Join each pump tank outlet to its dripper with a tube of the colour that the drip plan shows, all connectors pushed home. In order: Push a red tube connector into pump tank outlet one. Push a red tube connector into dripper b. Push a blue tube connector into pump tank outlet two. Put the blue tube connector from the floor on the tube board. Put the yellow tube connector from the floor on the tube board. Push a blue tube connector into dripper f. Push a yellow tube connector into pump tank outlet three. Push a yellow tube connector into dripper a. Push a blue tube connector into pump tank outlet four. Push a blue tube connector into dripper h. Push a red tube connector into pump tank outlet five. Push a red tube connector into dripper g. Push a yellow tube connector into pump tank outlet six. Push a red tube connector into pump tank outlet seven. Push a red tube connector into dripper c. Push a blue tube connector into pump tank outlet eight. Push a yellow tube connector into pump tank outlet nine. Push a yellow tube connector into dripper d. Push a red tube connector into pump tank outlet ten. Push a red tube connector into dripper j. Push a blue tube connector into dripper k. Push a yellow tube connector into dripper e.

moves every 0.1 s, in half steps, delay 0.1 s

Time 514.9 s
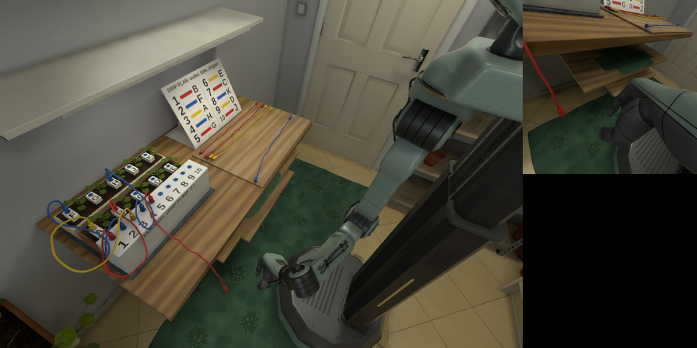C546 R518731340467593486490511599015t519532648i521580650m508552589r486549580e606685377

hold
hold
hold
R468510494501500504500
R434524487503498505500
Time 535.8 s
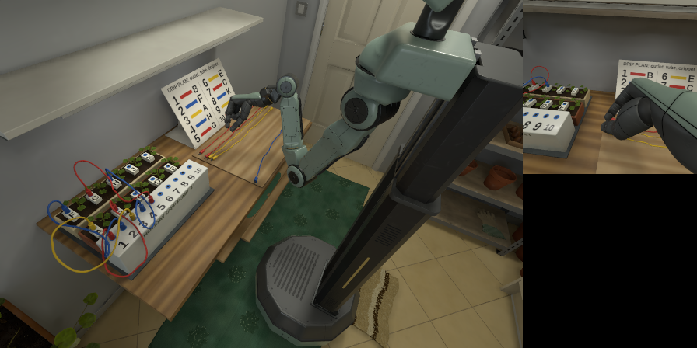C546 R487647457461584463423492563000t520545649i522568650m508553590r487548580e559678428

R558522582509500494500
R554522583511502494500
R549522586514502491500
R547522586518502488500
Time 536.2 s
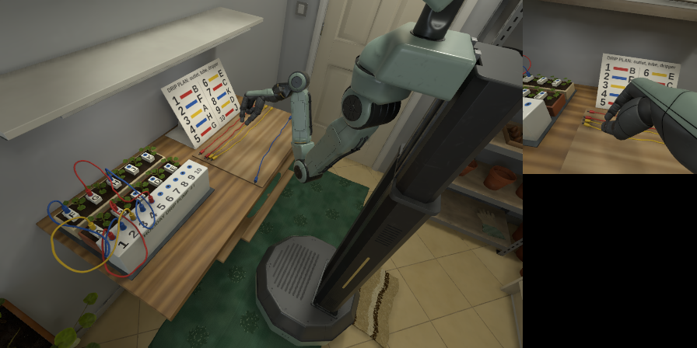C546 R499652476464588470423490563000t520545649i522568650m508553590r487548580e564677434

R543522587519500486500
R539522590521500483500
R534522593522500479500
R529522592521500475500
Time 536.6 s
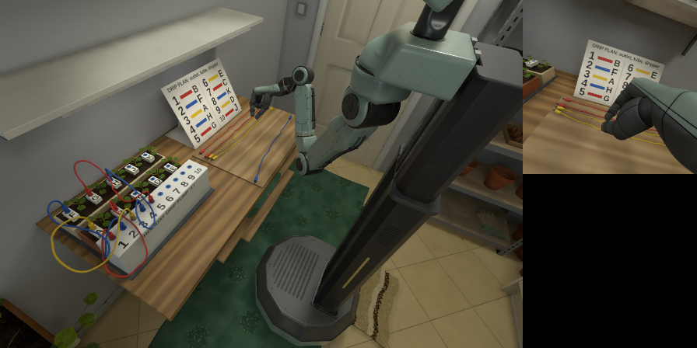C546 R509657497476596483421491561000t520545649i522568650m508553590r487548580e565674442

R525524593523500475500
R522524594527500474500
R519522592532500477500
R519522592533500481500
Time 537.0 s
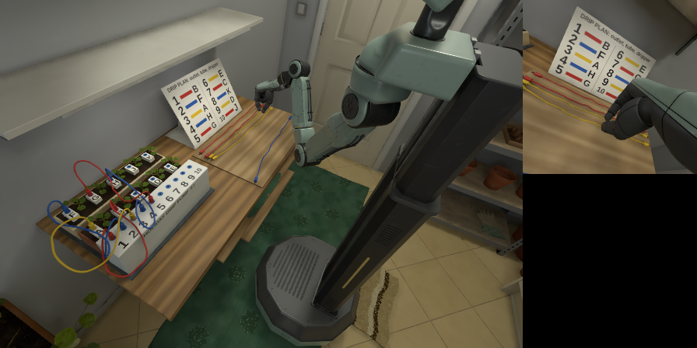C546 R515663519494600502420494559000t520545649i522568650m508553590r487548580e563671448

R519524592533500481500
R519524592535500480500
R517524592535500480500
R517524592535500480500
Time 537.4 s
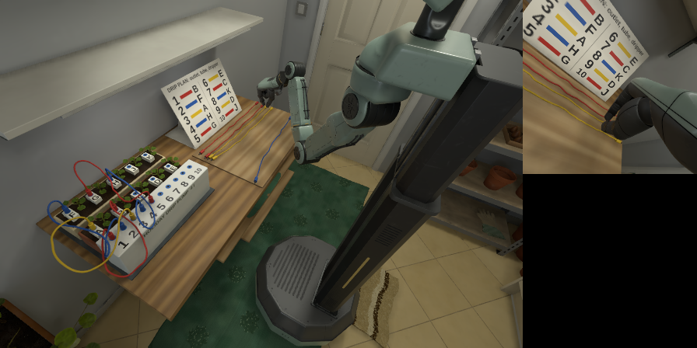C546 R521668540508596525418492557000t520545649i522568650m508553590r487548580e563669450

R519524592535498482500
R519526592535498482500
R517528592537500480500
R517526590535500480500
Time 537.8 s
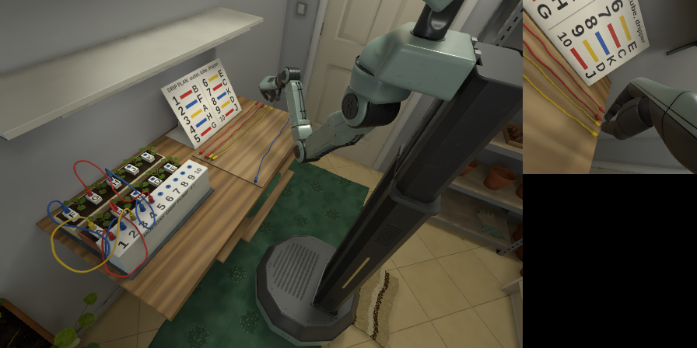C546 R527674562522585548417491554000t520545649i522568650m508553590r487548580e563669451

R510516559524498489500
R502506520
hold
hold
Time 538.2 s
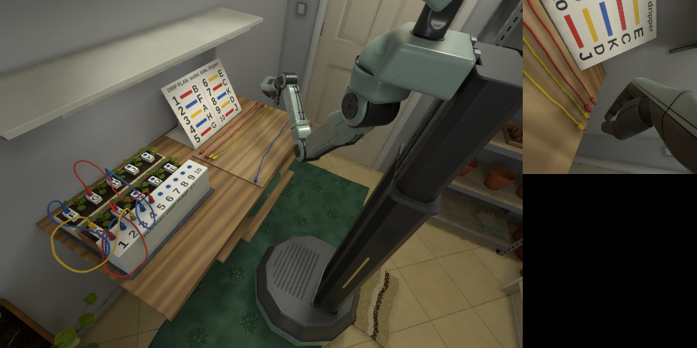C546 R529676570525579556416490553000t520545649i522568650m508553590r487548580e563669451

hold
R498500500
hold
R498498500
hold
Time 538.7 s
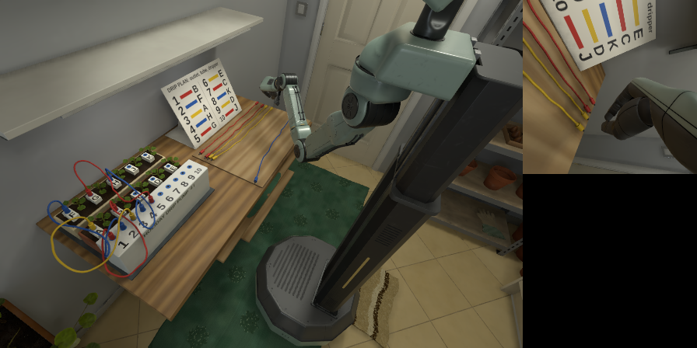C546 R528676570525579556416489553000t520545649i522568650m508553590r487548580e563669451

hold
hold
R500534500500498500500
R502570500500494500500
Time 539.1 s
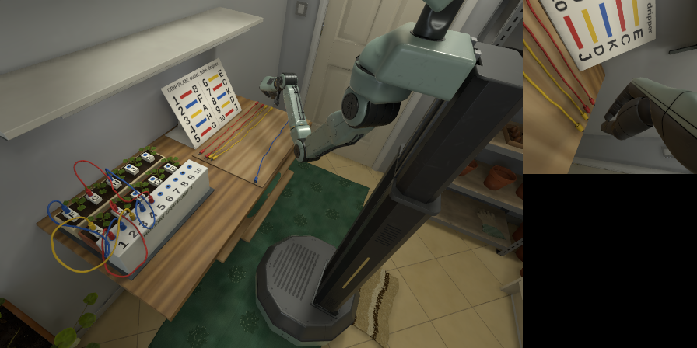C546 R528678571525579557415489552000t520545649i522568650m508553590r487548580e564669451

R502582500500492500500
R502574502502494500500
R502558500502496500500
R502538502
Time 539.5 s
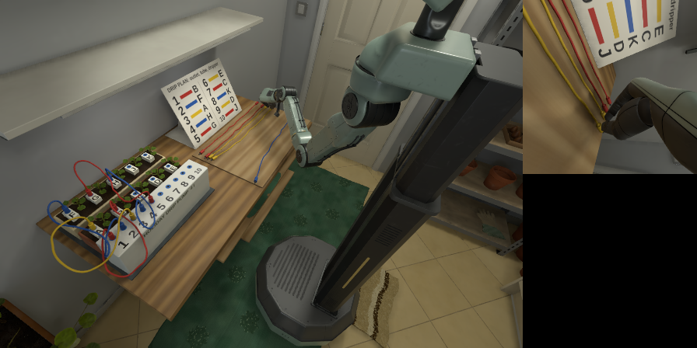C546 R528694571523578558413490548000t520545649i522568650m508553590r487548580e566672446

R510518510498498500500
R521506522496498503500
R527500531495498503500
R526498535495498503500
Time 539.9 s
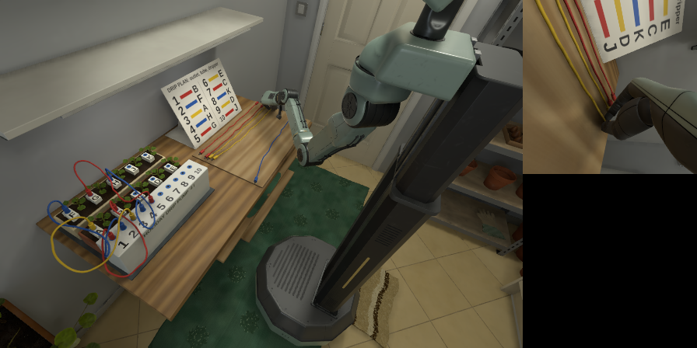C546 R532697575521580556412490547000t520545649i522568650m508553590r487548580e567670450

R524498538495498503500i500499500
R522498538495498503500
R520500537
R517502531t500499500i500501500
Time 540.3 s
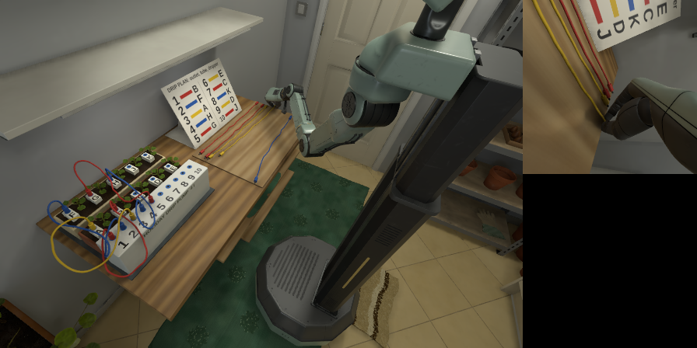C546 R537697583519582554412490547000t520544649i522567650m508553590r487548580e569665458

R510502518500500500500t500496500i500505500
Rt500492500i499508500
Rt500490500i499510500
Rt500492500i499508500
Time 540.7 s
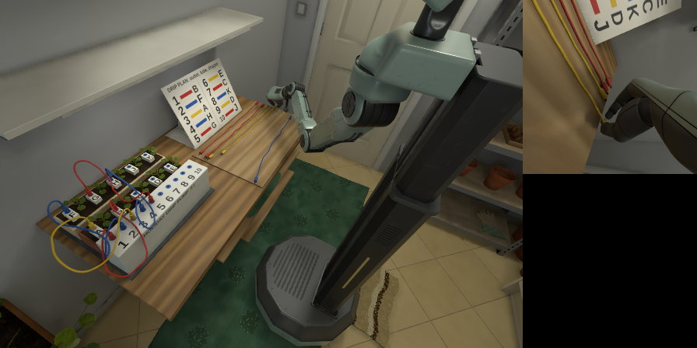C546 R538697586519582554412490547008t520537649i521575650m508553590r487548580e569663460

hold
hold
hold
hold
